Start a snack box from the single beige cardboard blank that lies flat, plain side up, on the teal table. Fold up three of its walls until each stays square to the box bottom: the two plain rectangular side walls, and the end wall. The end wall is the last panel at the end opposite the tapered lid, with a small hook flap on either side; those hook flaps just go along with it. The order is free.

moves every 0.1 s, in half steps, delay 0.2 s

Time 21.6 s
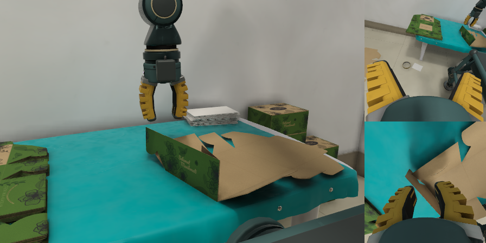C516 R492537397506600502600494506034e533416397 L466508214465539585592495540087e526420150

R519524530510578477500e482536490
R520532528511576478500e483546486
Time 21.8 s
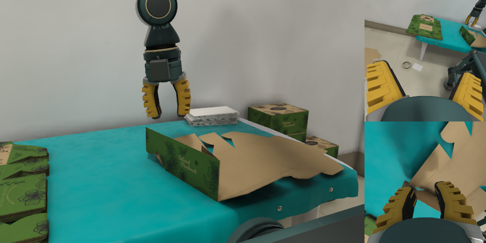C516 R494538400513599503598488484034e532417397 L466508214465539585592495540087e526420150

R517534526510568479500e485548481
R514530523509560481500e482544481
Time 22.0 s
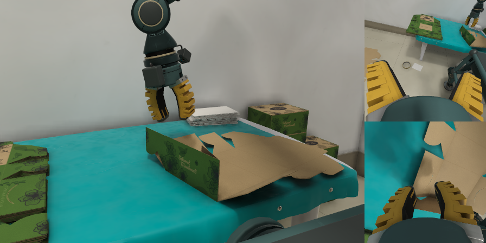C516 R496541403522598502588481456034e531420396 L466508214465539585592495540087e526420150

R510520516508542488500
R508514509505528491500
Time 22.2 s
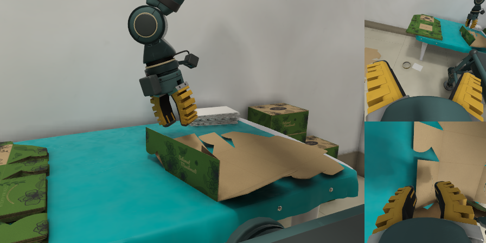C516 R498544406529596498572477435034e529426394 L466508214465539585592495540087e526420150

R506506505501514496500
hold
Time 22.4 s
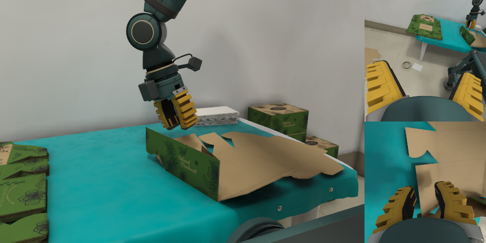C516 R499546407533594496560476423034e527430392 L466508214465539585592495540087e526420150

hold
hold
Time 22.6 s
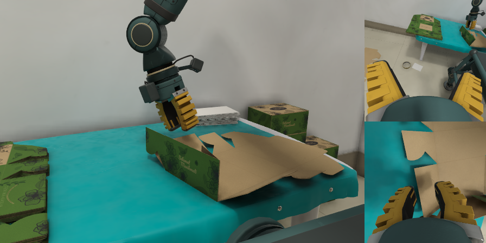C516 R499547408534594495558475422034e526431392 L466508214465539585592495540087e526420150

R500514500
R502530501
R506540500
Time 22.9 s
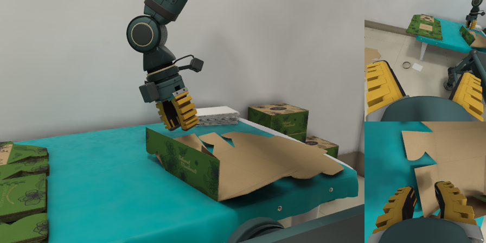C516 R499547408534594495558475422034e526432391 L466508214465539585592495540087e526420150

R508544499
R510538498
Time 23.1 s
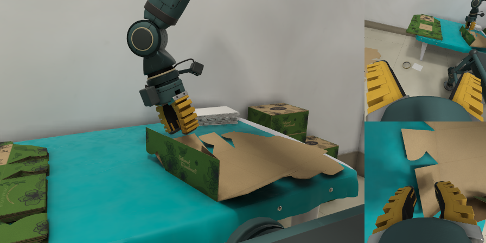C516 R499550408534594495558475422034e525434390 L466508214465539585592495540087e526420150

R507524498
R504512501
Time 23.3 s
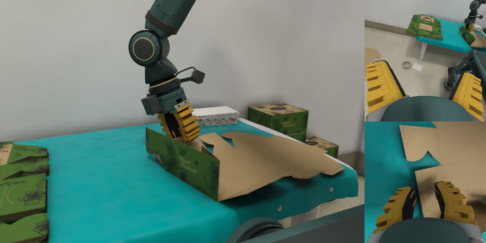C516 R500554408534594495558475423034e524438388 L466508214465539585592495540087e526420150

hold
hold
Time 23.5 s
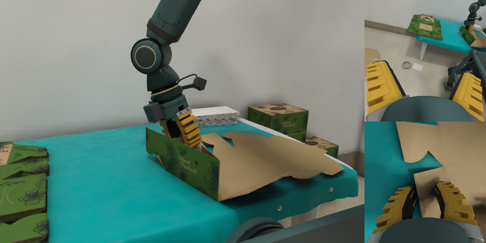C516 R501558408534594495558475423034e524441386 L466508214465539585592495540087e526420150

R500500500502500501466
hold
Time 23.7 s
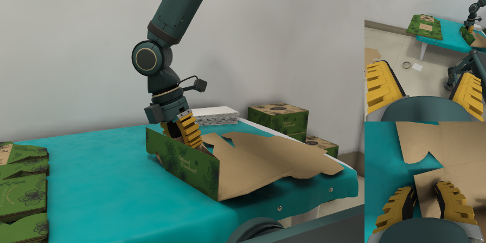C516 R501558408534594495558475423034e524441386 L466508214465539585592495540087e526420150

hold
hold
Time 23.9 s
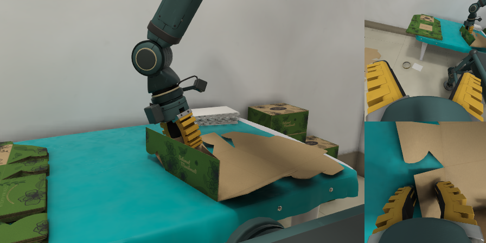C516 R501558408533594496558476422034e524441386 L466508214465539585592495540087e526420150

R501502498e507504498
R509498487e516492506
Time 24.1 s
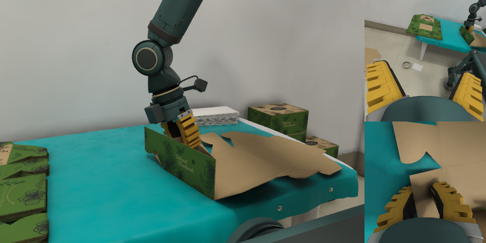C516 R501557407533594496558476423018e524440387 L466508214465539585592495540087e526420150

R517492475504500501500e524478515
R518492473509500505500
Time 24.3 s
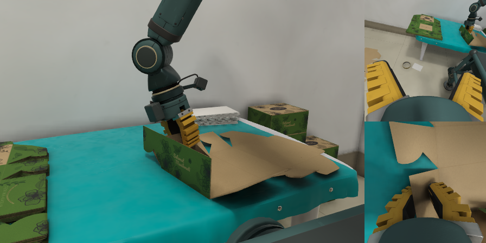C516 R501557407534594495558475423010e525440387 L466508214465539585592495540087e526420150

R514492481512500508500
R514492483513500509500
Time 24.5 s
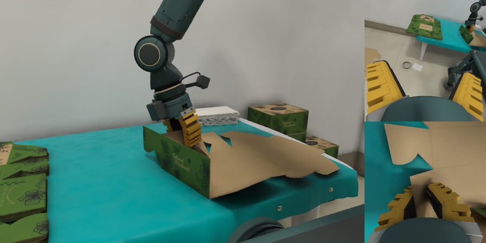C516 R503555405534594496559476423002e527438388 L466508214465539585592495540087e526420150

R514492483513500509500
R514494483514500512500
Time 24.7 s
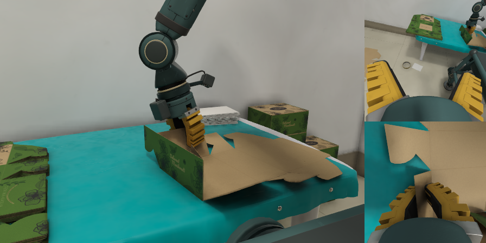C516 R504554403531595500559480422000e529435390 L466508214465539585592495540087e526420150

R512496484515500513500
R509498487514500512500
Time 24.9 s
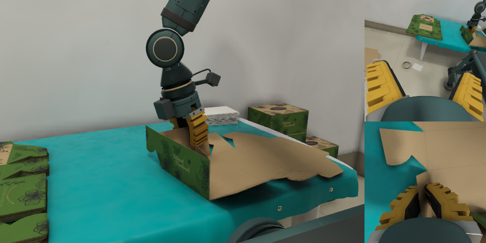C516 R506553401528596505560487421000e531432392 L466508214465539585592495540087e526420150

R506500490509500508500
R504500495505500504500
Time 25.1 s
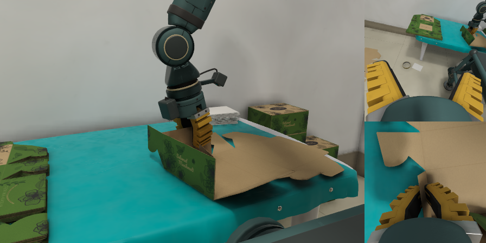C516 R507553399523597510560494421000e534430393 L466508214465539585592495540087e526420150

hold
hold
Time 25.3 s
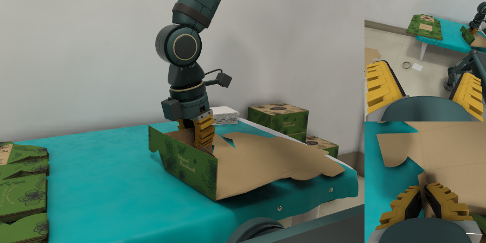C516 R508553398520597514560499420000e536429393 L466508214465539585592495540087e526420150

R500502500503500503500
R501502498509500505500e500498500
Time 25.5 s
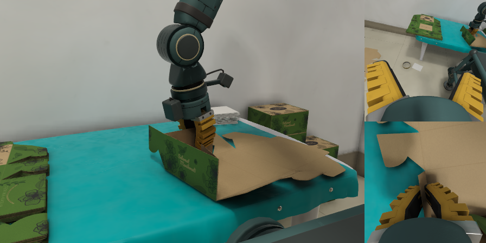C516 R508553398519597514561500420000e536429393 L466508214465539585592495540087e526420150

R504502495513500509500e499496502
R505502494516500512500e504498501
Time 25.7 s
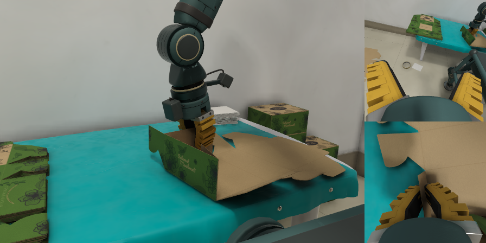C516 R508553398519597515560501420000e536429393 L466508214465539585592495540087e526420150

R507502492518500513500e511500499
R505502494518500513500e513504498
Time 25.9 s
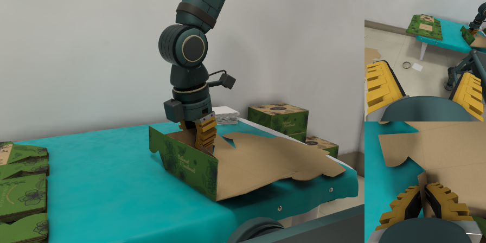C516 R509553398516597520560507421000e536429393 L466508214465539585592495540087e526420150

R504502495514500512500e510506498
R503502497508500507500
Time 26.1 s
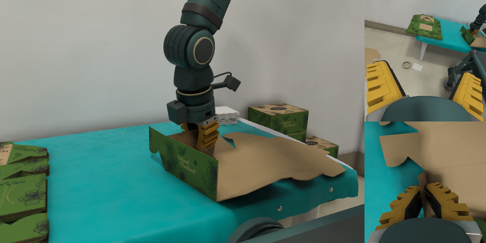C516 R509553397511596526560515421000e537429393 L466508214465539585592495540087e526420150

R500502500495500496500
R496500505485500490500
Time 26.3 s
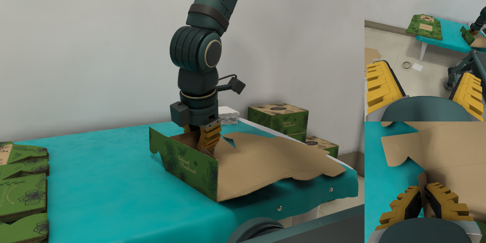C516 R510553396507595532559522422000e538430393 L466508214465539585592495540087e526420150

R495500509481500486500
R493500508482500487500
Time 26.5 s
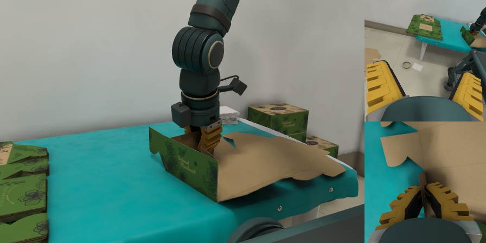C516 R510553396507595531559521422000e537429393 L466508214465539585592495540087e526420150

R492498509488502492500
R487496512495506496500
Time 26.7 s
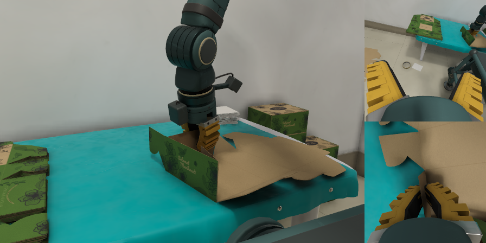C516 R509553397512596524560512421000e531427394 L466508214465539585592495540087e526420150

R479496518498512499500
R471498527500516500500
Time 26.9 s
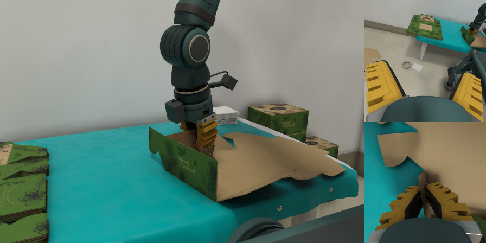C516 R508553398516597519559506420000e526425394 L466508214465539585592495540087e526420150

R461500538500520500500
R456500541500522500500
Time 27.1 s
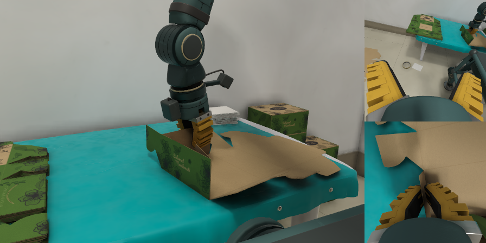C516 R506553400517597518555506417000e523425394 L466508214465539585592495540087e526420150

R456500541500524500500
R456500541500524500500
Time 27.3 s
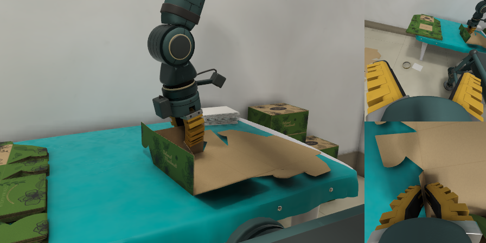C516 R501553405519597517548506413000e520426393 L466508214465539585592495540087e526420150

R456500538500524500500
R454500540502524501500e485530484
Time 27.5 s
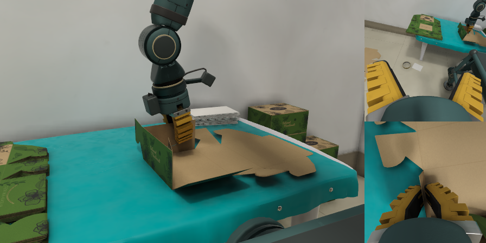C516 R497553408520597515542506410000e519427392 L466508214465539585592495540087e526420150

R461500535502520501500e485530484
R469500529500518500526e483526483
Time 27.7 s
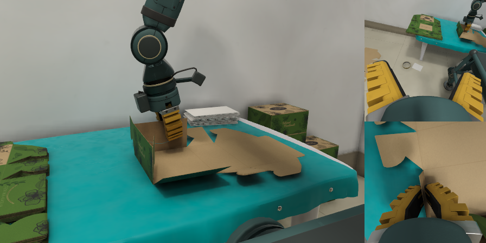C516 R493553413521597513534505406000e516430391 L466508214465539585592495540087e526420150

R477500520500514500500e488520487
R485500511500508500500
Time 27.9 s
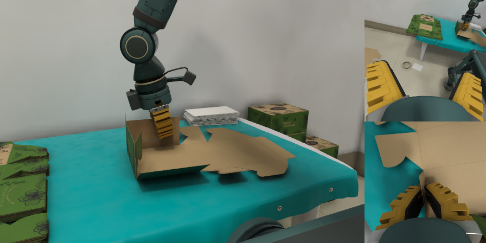C516 R488553416522597512526506404000e515433389 L466508214465539585592495540087e526420150

hold
hold
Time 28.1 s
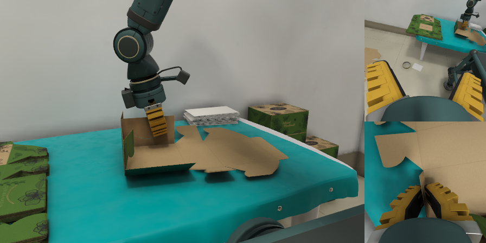C516 R485553419523597510520505402012e513436387 L466508214465539585592495540087e526420150

hold
hold
